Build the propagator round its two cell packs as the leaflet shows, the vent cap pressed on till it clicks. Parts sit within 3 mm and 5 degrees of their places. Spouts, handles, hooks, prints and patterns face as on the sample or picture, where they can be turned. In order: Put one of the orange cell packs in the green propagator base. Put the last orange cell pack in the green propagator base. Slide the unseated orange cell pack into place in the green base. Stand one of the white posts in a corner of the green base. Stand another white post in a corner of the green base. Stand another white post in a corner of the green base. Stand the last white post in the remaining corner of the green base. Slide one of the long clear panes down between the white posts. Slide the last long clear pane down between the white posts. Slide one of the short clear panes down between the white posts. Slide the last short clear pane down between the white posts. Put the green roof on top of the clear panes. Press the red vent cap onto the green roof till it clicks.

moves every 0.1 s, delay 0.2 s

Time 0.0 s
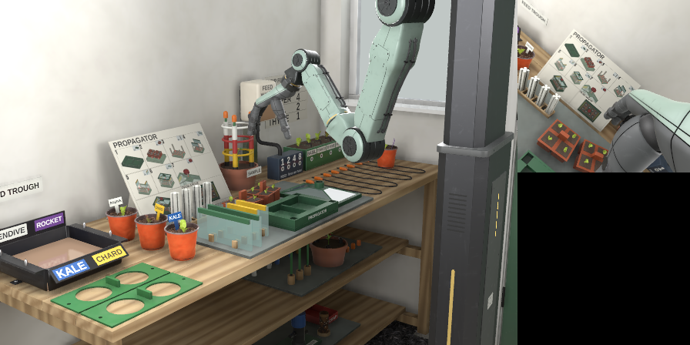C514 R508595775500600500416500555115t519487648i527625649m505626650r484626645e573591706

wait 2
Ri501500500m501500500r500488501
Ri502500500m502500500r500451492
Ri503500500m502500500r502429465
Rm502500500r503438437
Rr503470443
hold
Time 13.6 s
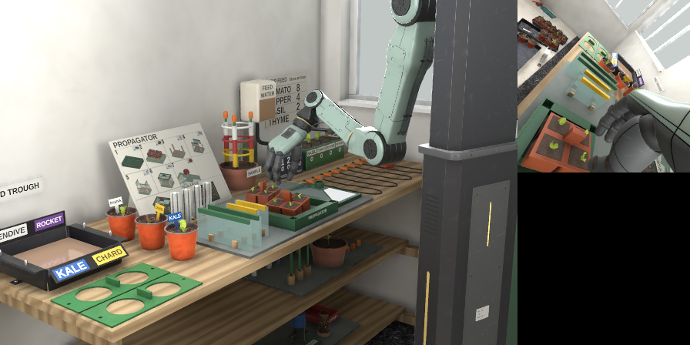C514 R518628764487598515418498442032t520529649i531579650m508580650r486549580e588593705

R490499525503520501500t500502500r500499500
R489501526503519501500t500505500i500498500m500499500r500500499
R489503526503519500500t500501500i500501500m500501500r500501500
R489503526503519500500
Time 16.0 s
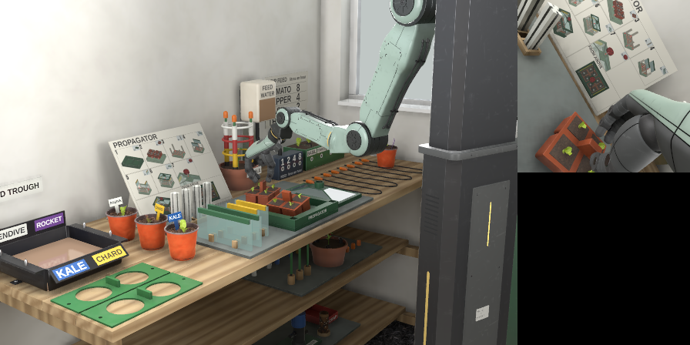C514 R502641805513595529408500540023t520535648i530577650m508577650r486548580e577588713

Rt500503500i500495500m500495500
Rt500499500i500495500m500495500
Ri500495500m500495500
Ri500495500m500495500
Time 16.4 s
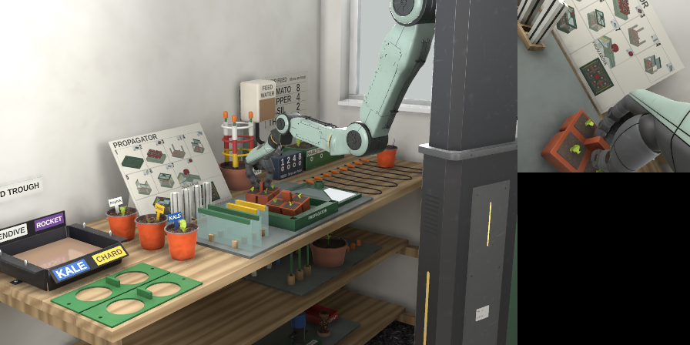C514 R502645806513595529408500540014t520539649i530571650m508571650r486548580e577588713

Ri500494500m500500499
Rt500501500i500498500m500499500
Rt500509498i499497498m500497498r500500499
Rt501516496i499495497m499493498r500500496
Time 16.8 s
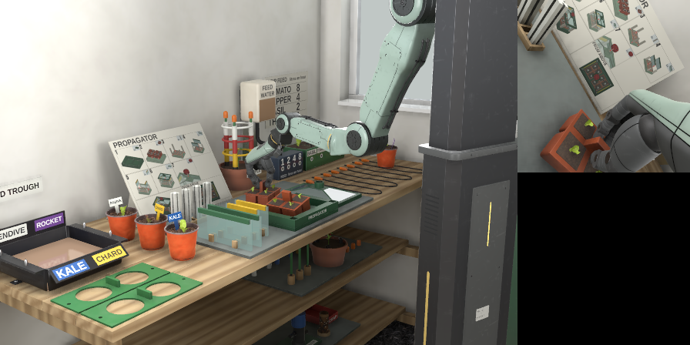C514 R502645806512595529408500540011t520537649i531566650m508566650r486548580e577588713

Rt502520494i498492496m499492496
Rm499492496r500500496
R500495500i498490497m500491496r500500497
R500487499500499500500r500500497
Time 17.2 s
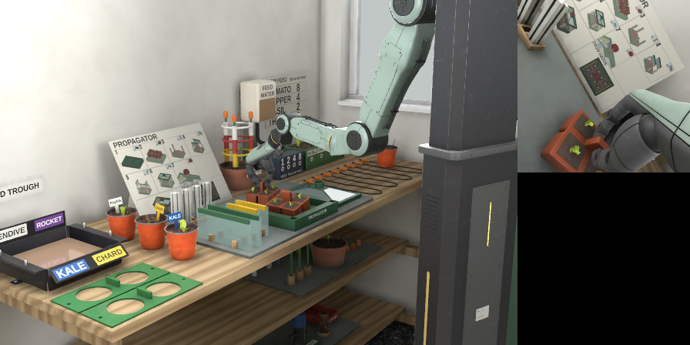C514 R502645806513595529408500540007t520539648i530566650m508566649r486548577e577588713

R502479498500494500500r500501497
R506472495500489500500r500501497
R511472492500485500500
R514476489500482500500t501518494r500501497
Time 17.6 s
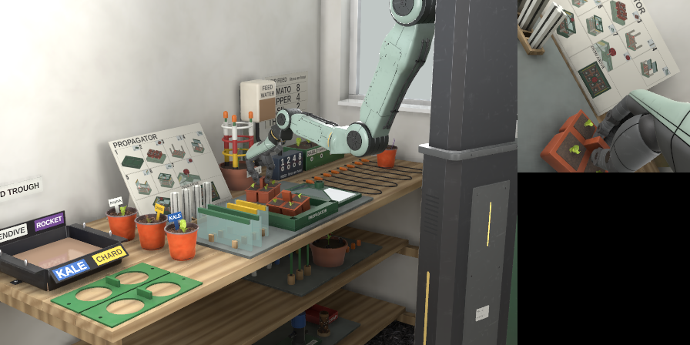C514 R502640805511595529407500537007t520539648i530565650m509565649r486549573e577588713

R517481486499481500500
R519483485499481500500
R520486484499480499500r500501498
R520490483499480499500
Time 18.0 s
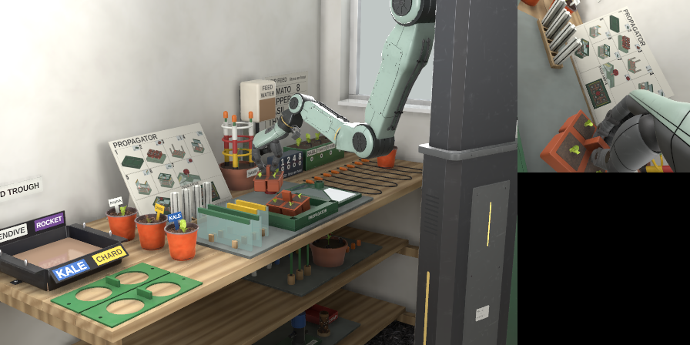C514 R508629800503595532401499512007t520539648i530565650m509565649r486550569e582589712

R521492483499481500500
R522493482499481500500
R522494482499481499500
R522496482499481499500
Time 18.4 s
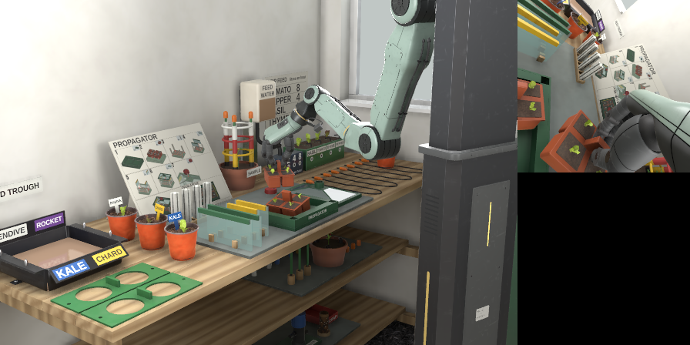C514 R516624793494595531402500483007t520539648i530565650m509565650r486551568e586591711

R522498482499481499500
R523500482499481499500
R522502483499480500500
R521506483499480500500
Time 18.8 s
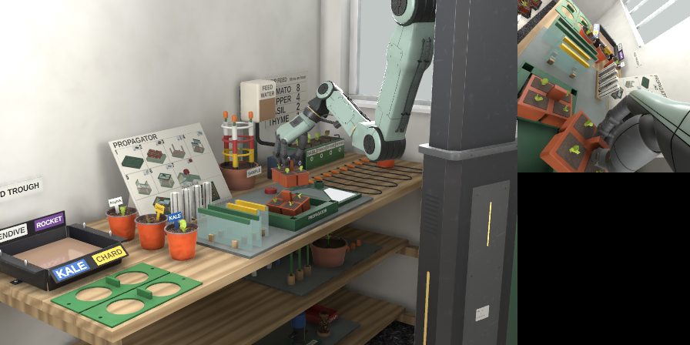C514 R525622785486595529411500455007t520539648i530565650m509565650r486551567e589591711

R519513485499481499500
R516520488499482499500
R511522492499486499500
R505520496499492499500
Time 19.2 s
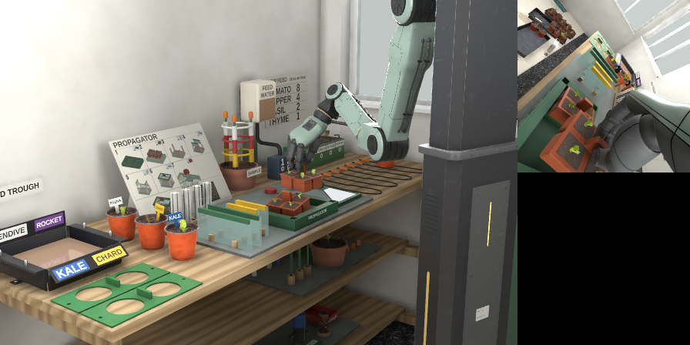C514 R534625778478595523427500431007t520539648i530565650m509565650r486551567e592591711

R502513498
R501505499500499500500
hold
R500499500
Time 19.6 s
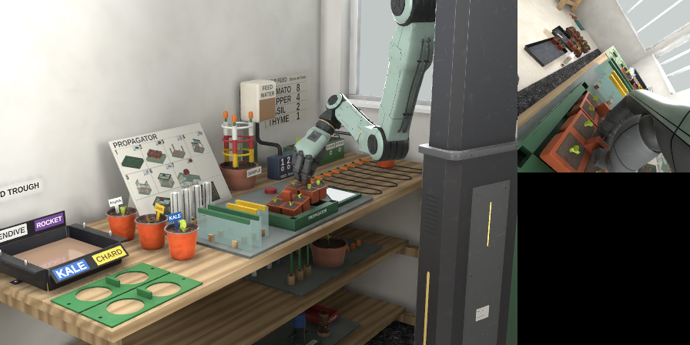C514 R537634775476595519438500422007t520539648i530565650m509565650r486551567e592591711

hold
R499499499499500500500
R498499497498499501500
R498502497498499501500
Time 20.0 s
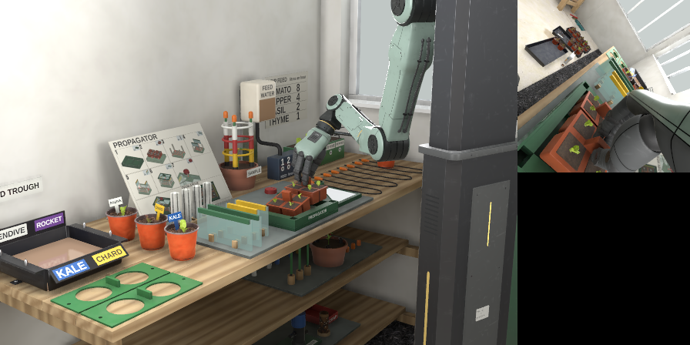C514 R537634775475595519438499421007t520539648i530565650m509565650r486551567e592591711

R499507499
R499511500
R500512499
R500511499
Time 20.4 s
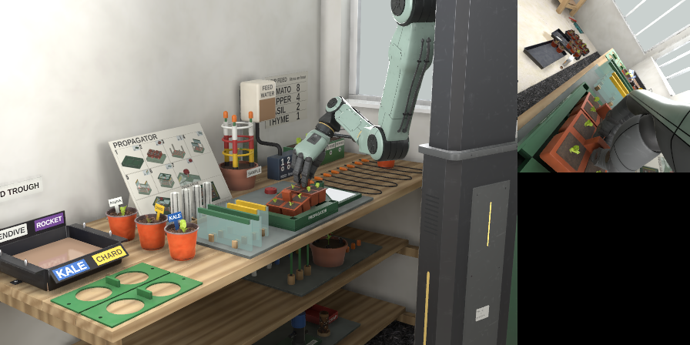C514 R536636774474595516439497421007t520539648i530565650m509565650r486551567e592591711

R500510500t502517495i498492497r500501500
R500508500t501508498i499496498m499496498
R501505500t499500500i501500500m500500501r500499500
R501502500t500499500i500501500m500501500r500499500
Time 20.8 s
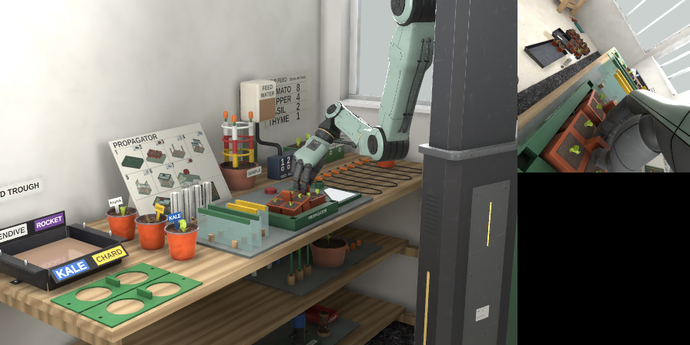C514 R536641774474595516439497421007t520539648i530565650m509565650r486552567e592591711

R500501500
Rt500499500i499501500m500501499
Ri500502500m500502500
Rt500495500i500506500m500507500r500500501
Rt500492500i500512500m500512500r500498506
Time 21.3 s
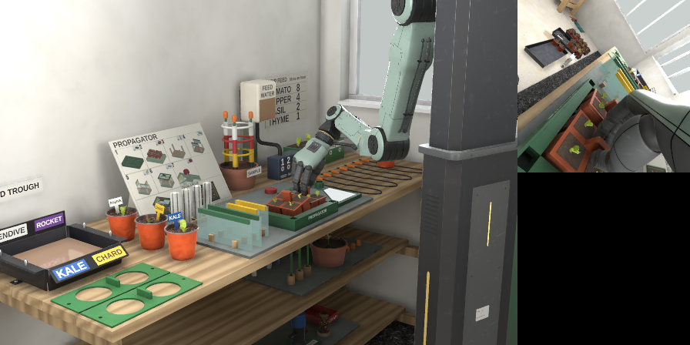C514 R536642774474595516439497421011t520537649i530567650m509567650r486551567e592592711

Rt500493500i500510500m500510500r500497508
R500498500t500501500i500503500m500502500r500498508
R500491500t500501500i500501500m499501500r500500506
R499483498501500499500t500499500i500502500m499502500r500500504
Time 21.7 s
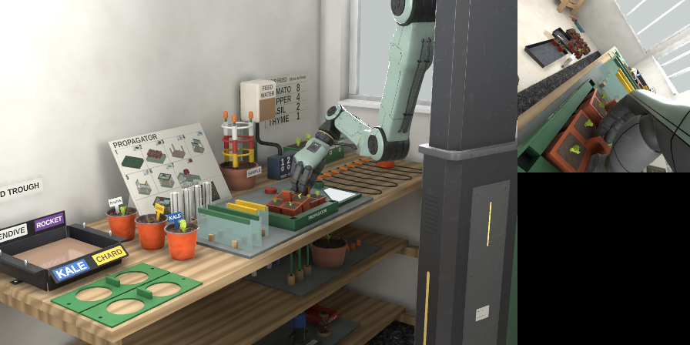C514 R536642774474595516439497421029t520530649i530578650m509578650r486548574e592592711

R494474492504500497500t500499500r500500503
R488470483507500495500m500502500
R479475471509500493500t500502500
R473483462510500492500
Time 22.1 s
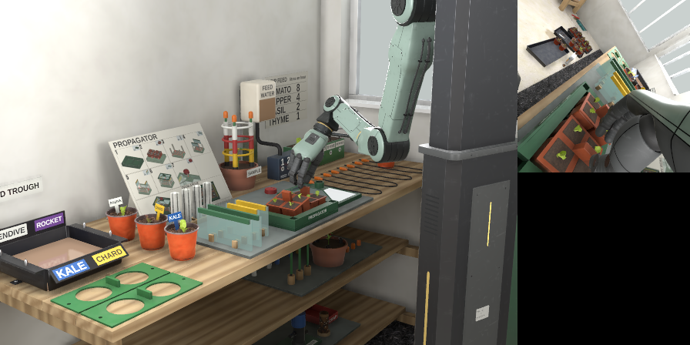C514 R534633772477595521439503421030t520531649i530579650m508580650r486548579e592592709

R473494462509500493500
R478503468508500494500
R486509481505500497500
R494511492502500499500
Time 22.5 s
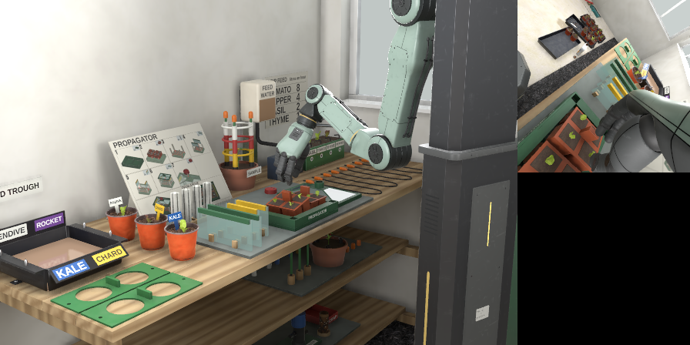C514 R524627757488593535440521423028t520532649i530580650m508580650r486548580e590594698

R498508498
R499503500
R500500500
R501500500500500500500
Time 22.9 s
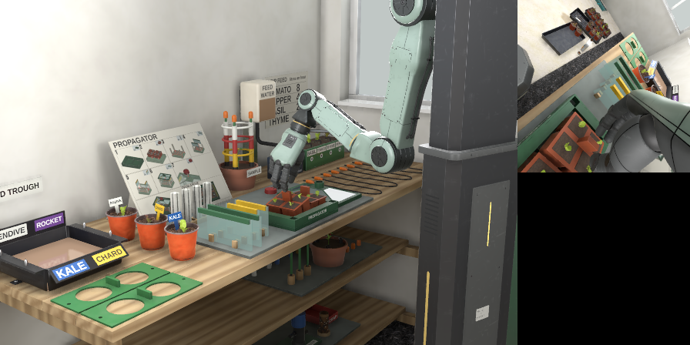C514 R521631754491592538440525424028t520533649i530580650m508580650r486548580e591595694

R501501500
R500506500
R500511500t500502500i500497500m500498500
R500514500t500505500i500494500m500495500
R500516500i500494500
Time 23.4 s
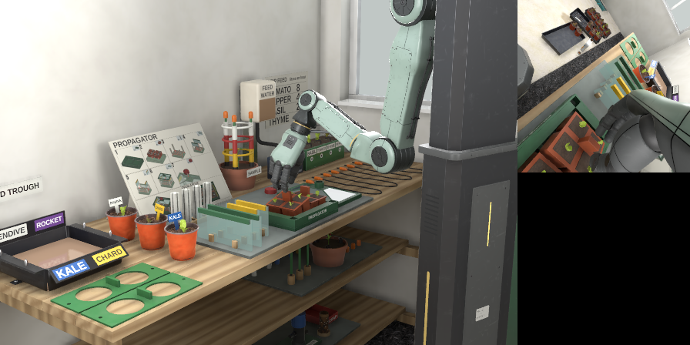C514 R522632754491592538440525424028t520533649i530580650m508580650r486548580e591595693

R500514500t500504500i500493499m500495500
R500510500t500504500i500493499m500495500
R500505500t500504500m500495500
Rt499504500i500501500m500495500
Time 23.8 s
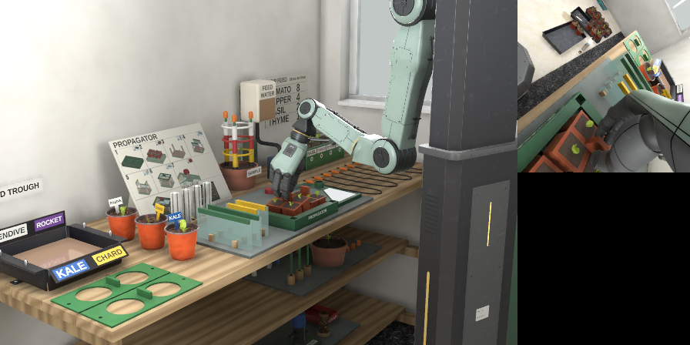C514 R522638754491592538440525424018t520537649i530573650m508575650r486548580e592596692

Rt499504500i500502500m500495500
Rt499500500m500495500
Rt500505499i500497500m500498499
Rt501512496i499493498m500495497r500501497
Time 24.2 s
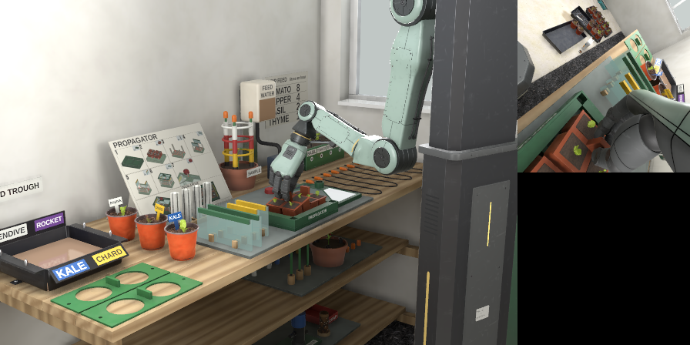C514 R521640754491592538440525424011t519541649i530571650m508570650r486548580e592596692

Rt502519493i499490497m499493495r500500496
Rt502519493m499492495
Ri499491497m499491496r500500497
Rr500500497
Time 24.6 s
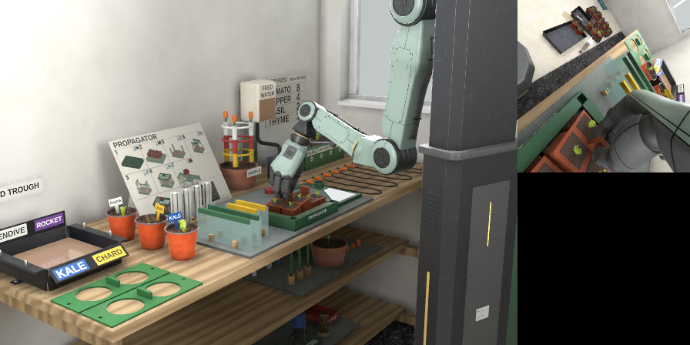C514 R522640754491592538440525424007t520542648i530569649m508569650r486549577e592596692

Rr500500497
R500497500498500502500r500501497
R500493500496500504500r500501497
R501491501493500506500
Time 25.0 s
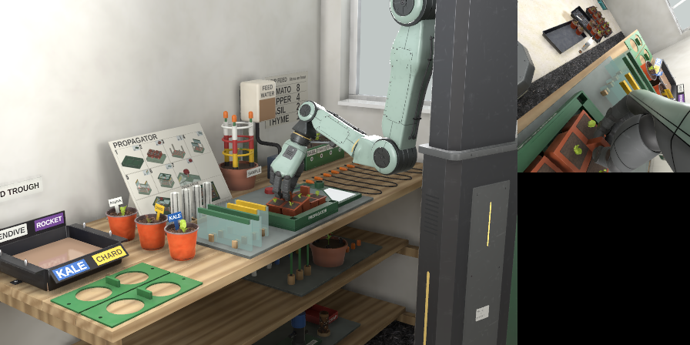C514 R522640754491592538440525424007t520543648i531569649m508569650r486549573e592596692

R501492501490500507500r500501497
R501494501489499508500
R500496502490499508500
R500498501t502518494r500501498
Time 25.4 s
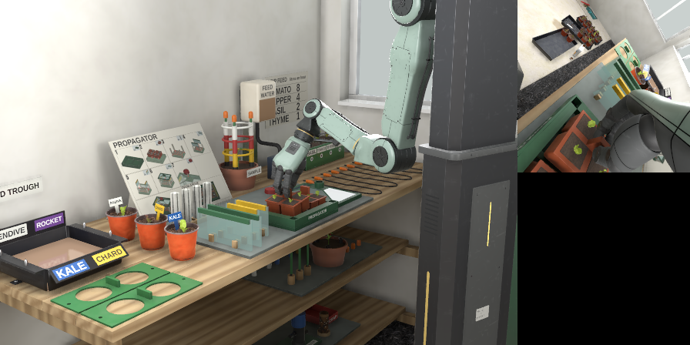C514 R522637753483594528439512422007t520543648i531569650m508569650r486550570e592595694

hold
R500499499500500500500
hold
R500500500
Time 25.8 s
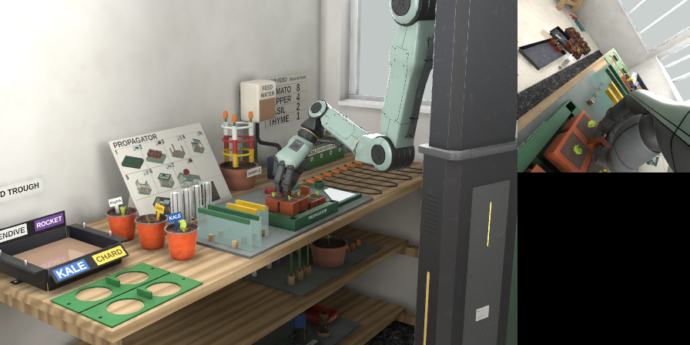C514 R521636754476595519439501421007t520543648i531569650m508569650r486551568e592595697

R500502500499500500500
R500505500498499501500
R500508500498499501500
R501509500
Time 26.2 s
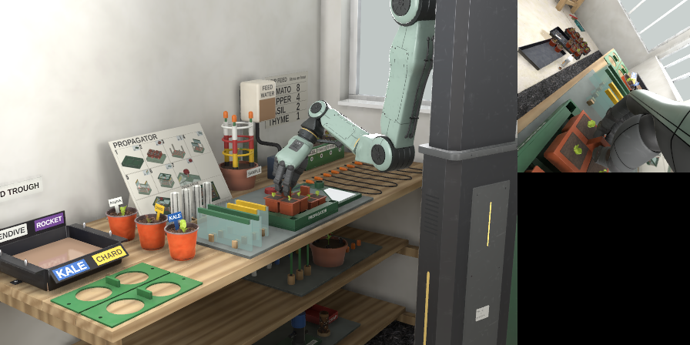C514 R521636753476595519439500421007t520543648i531569650m508569650r486551567e592595697

R501509500
R500508500t502513496i498494498m500493497
R500505500t500504499i500498499m500498499
R500503500t500499500i500501500m500501500
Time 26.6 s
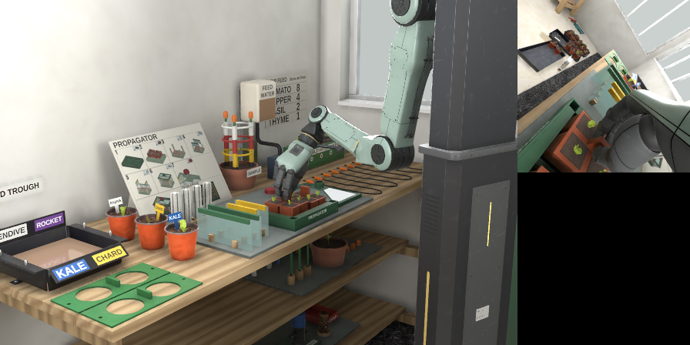C514 R521640753475595516440498420007t520543648i531569650m508569650r486551567e592595697

hold
Rt500499500i500501500m500501500
Ri500501500m500501500
Rt500497500i500504500m500504500
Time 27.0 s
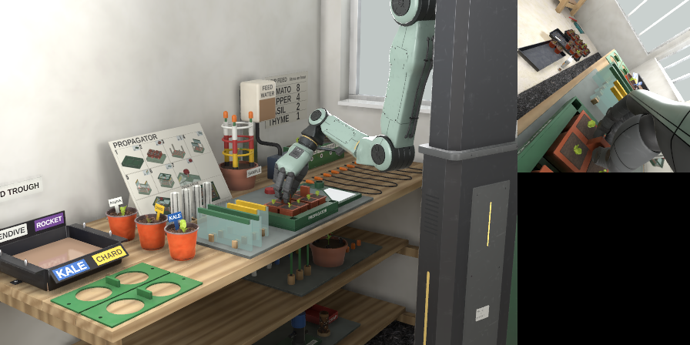C514 R521642753475595517440498420010t520541649i531570650m508570650r486551567e592595697

Rt500492500i500507500m500508500r500499504
Ri500507500r500499506
Rt500499500i500502500m500501500r500499506
R500496500t500499500i500501500m500501500r500499507
R500489500500501500500t500497500i500504500m500504500r500499506
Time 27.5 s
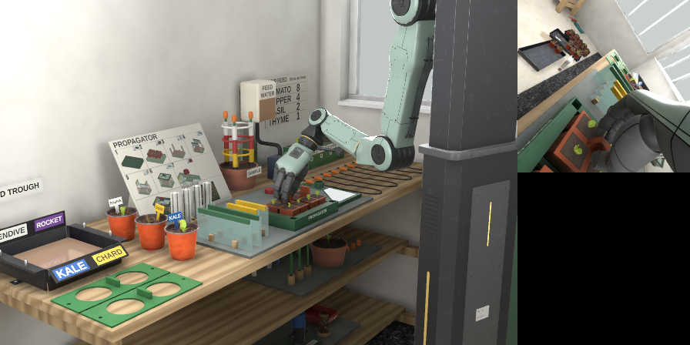C514 R521642753475595517440498420023t519535649i531576650m508577650r486550570e592595697

R496481500500504499500t500494500i500506500m500506500r500499505
R489474499499508499500r500499503
R481474497498512498500
R475478496498515498500
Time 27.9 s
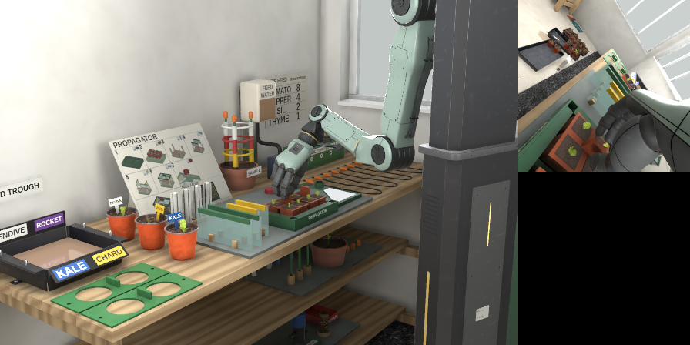C514 R521637753476596517438498422030t519532649i531580650m508581650r486549578e592595697

R471483496498517498500
R470487497497518498500
R470490497497518499500
R471492496497517499500
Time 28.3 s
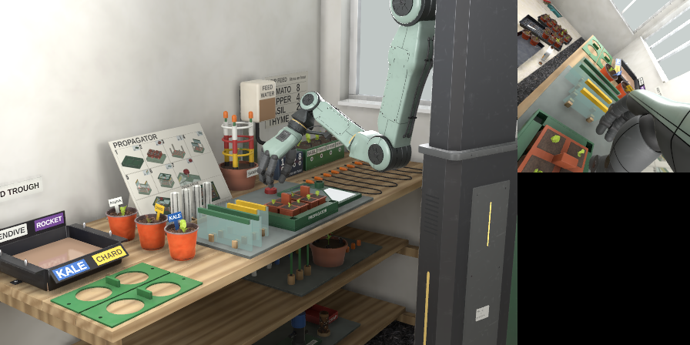C514 R511627752483597519422499437034t519529649i531583650m508582650r486548580e589595697

R470494496497517499500
R470495497498518499500
R470496496498518499500
R470497496497517500500
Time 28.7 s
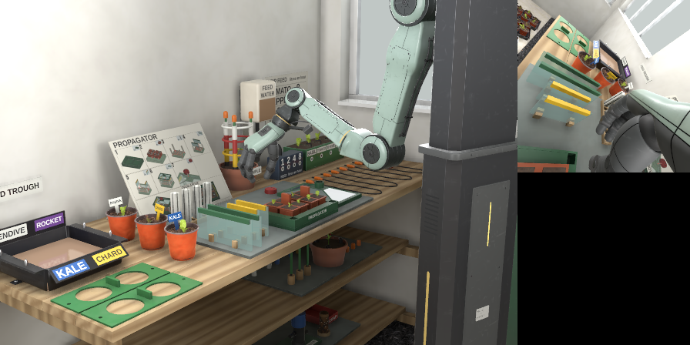C514 R498624750491598518408499461034t519529649i531583650m508582650r486548580e585594698

R470497497497517500500
R470498497497518500500
R470499497497518501500
R470499497497518501500
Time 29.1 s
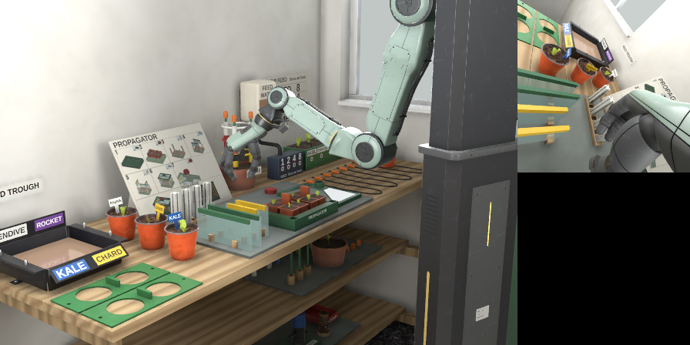C514 R485622749498599515401500487034t519529649i531583650m508582650r486548580e579592698

R470499497497518500500
R470499497497517501500
R470500497497517501500
R471500497497518501500
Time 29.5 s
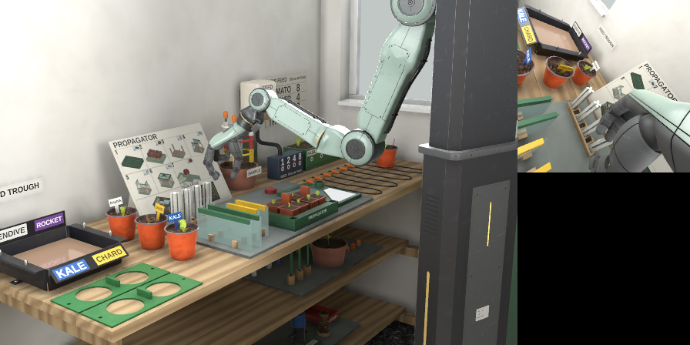C514 R471622747501600510401500515034t519529649i531583650m508582650r486548580e571590699

R470500497498518502500
R469501497498517502500
R468504496497516502500
R468506496498515502500
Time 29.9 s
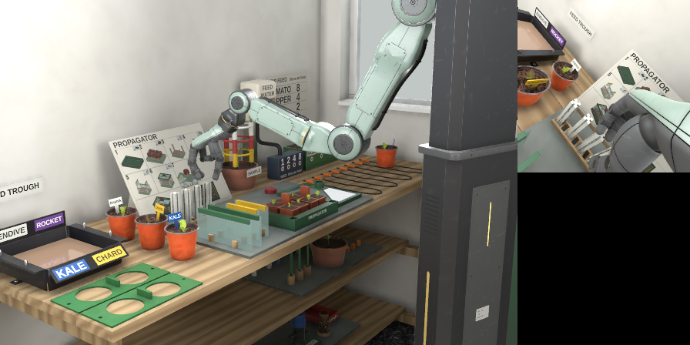C514 R458621746502600504409500541034t519529649i531583650m508582650r486548580e561586699

R475508497499511501500
R484510498499506501500
R493508499500503501500
R498503500
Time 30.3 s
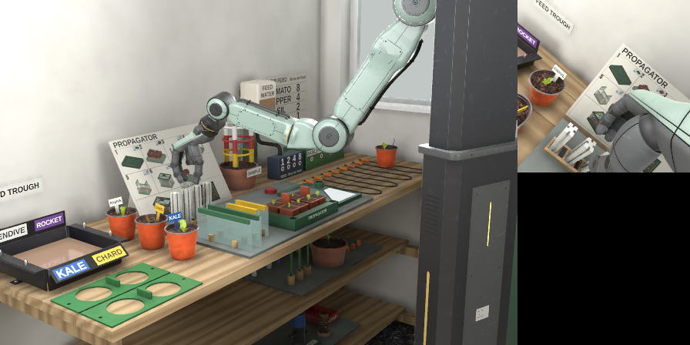C514 R445624744501600501420500559034t519529649i531583650m508582650r486548580e551581699

hold
hold
R500501500
R501505500
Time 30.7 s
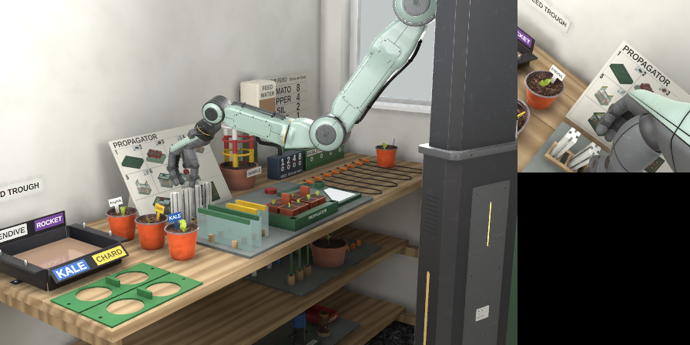C514 R443626744500600500421500562034t519529649i531583650m508582650r486548580e549580699

R501510500t500502500i500499500m500498500
R501513500t500505500i500496500m500495500
R500515500t500505500m500495500
R500514500t500505500i500496500m500495500
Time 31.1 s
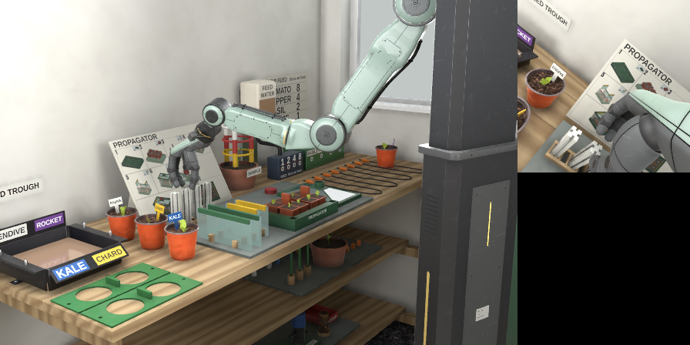C514 R443628743500600501421499561034t519530649i531583650m508582650r486548580e550580699

R500510500t500504500i500496500m500495500
R501505500t500504500i500496500m500495500
Rt500504500i500496500m500495500
R500500500t500504500i500496500m500495500
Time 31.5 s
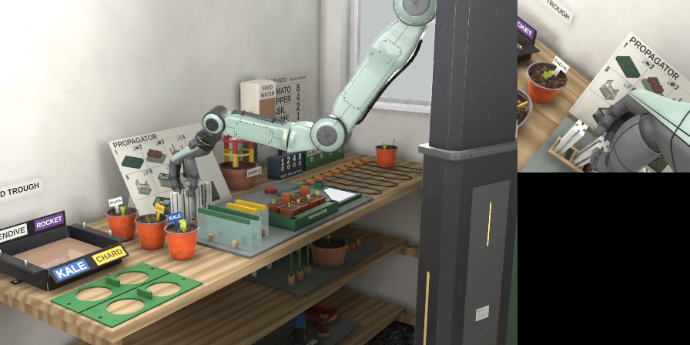C514 R443634744500600501421500561022t520535649i531578650m508576650r486548580e550581699

Rt500499500i500495500m500500499
Ri500498500
Rt500508498i499498499m500496498r500500499
Rt501517495i499496498m500492497r500500497
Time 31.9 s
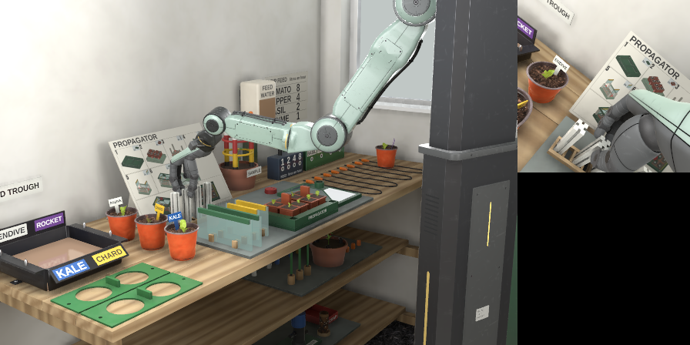C514 R443634744500600501421499561017t520537649i531573650m508572651r486548580e550581698

Rt502522493i498493497m499489496r500500496
R500499500t502520494
R500493500i498492497r500500497
R500483500r500500497
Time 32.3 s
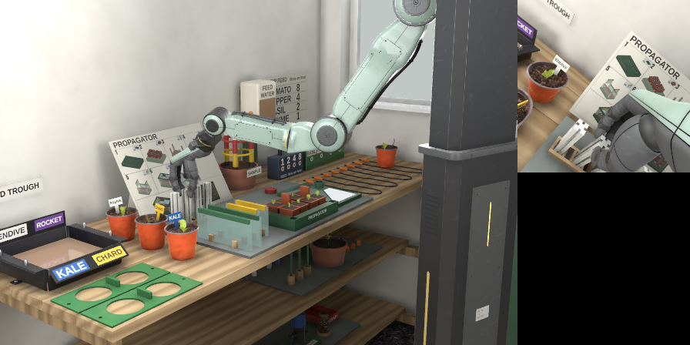C514 R443634744500600501421499561015t520539648i531573650m508572650r486548577e550581698

R500469500t501518494r500500497
R500458500i499492498r500501497
R500450500r500501497
R501448500
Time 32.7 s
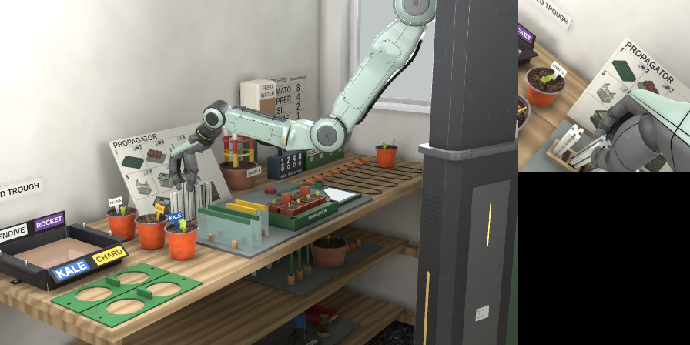C514 R443627744499600501421499562014t520539648i530573649m508572649r486548573e550581699

R505454501r500501497
R512465502
R525478505
R537491507r500502498
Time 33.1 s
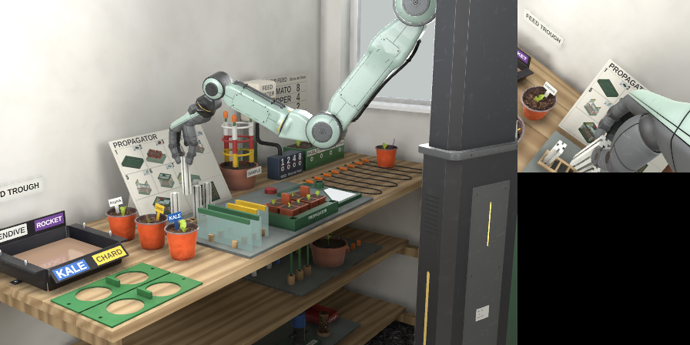C514 R444606744499600501421499562014t520539648i530573650m508572650r486549570e547578700

R546503509
R550512509
R552519509
R551522509
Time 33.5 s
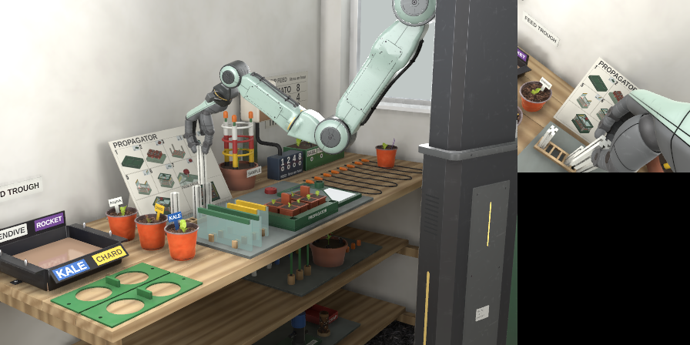C514 R458601746499600501421499561014t520539648i530573650m508572650r486552567e556583700

R549524509
R548525509
R545527508
R538527507
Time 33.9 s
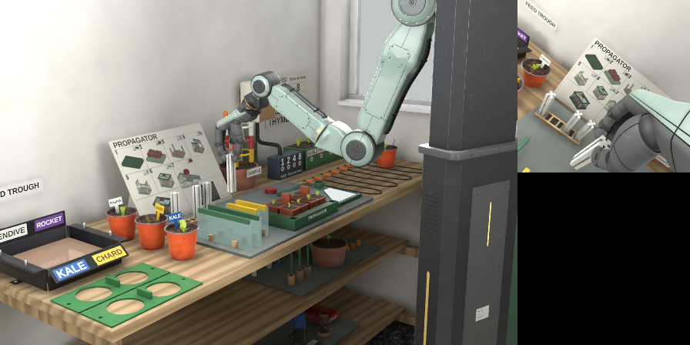C514 R481610750499600501421499561014t520539648i530573650m508572650r486552567e574592696

R525523505
R513517502
R504509500
R501503500500500499500t500518495
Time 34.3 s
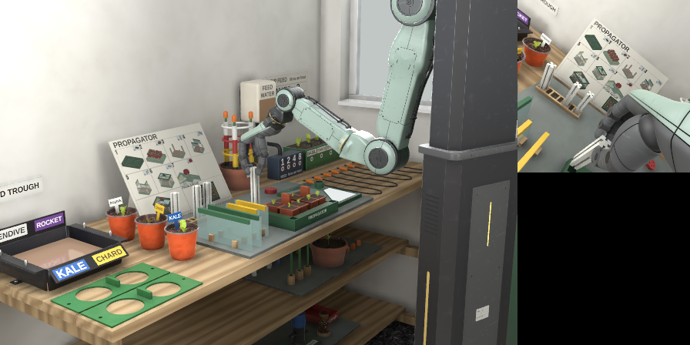C514 R497621753499600501421499561014t520539648i530573650m508572650r486552567e588595690

hold
hold
R500500499501497501500
R501501498502495502500
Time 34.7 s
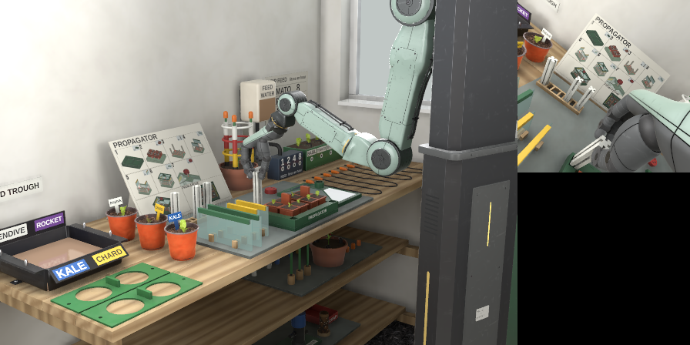C514 R498623754500600500421500561014t520539649i530573650m508572650r486552567e589596689

R501503499
R501505500
R500506500
R500507500
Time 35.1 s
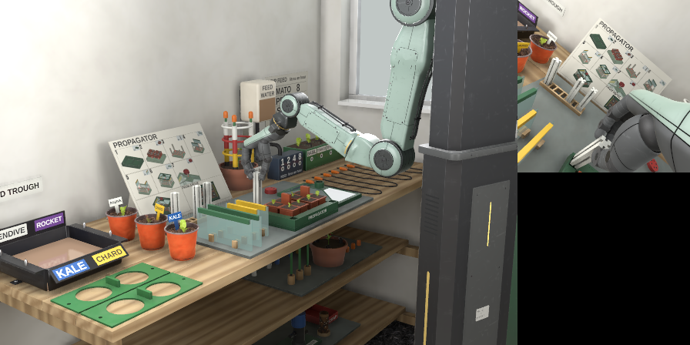C514 R498624753498600502418497558014t519539649i530573650m508572650r486552567e591596688

R500506500
R500506500
hold
R500504500
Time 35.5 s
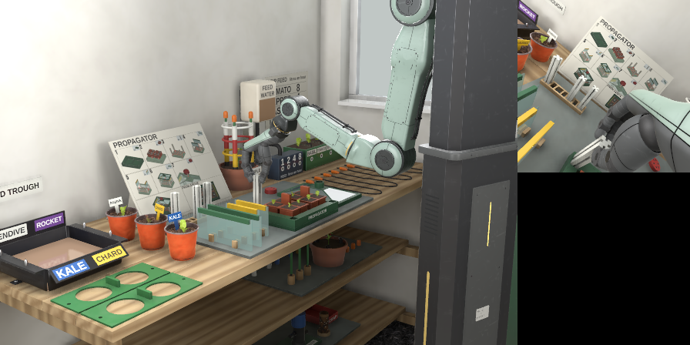C514 R498626753498600502418497558014t519539649i530573650m508572650r486552567e591596688

hold
hold
R500507499
R500511500500501500500
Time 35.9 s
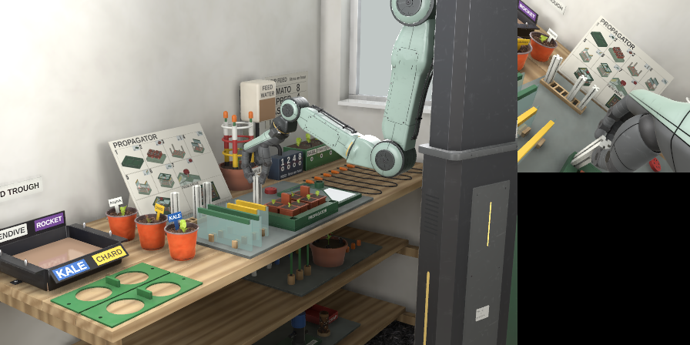C514 R498627753498600502418497558014t519539649i530573650m508572650r486552567e591596688

R500514500
R500514500500501499500
R501513500
R501511500
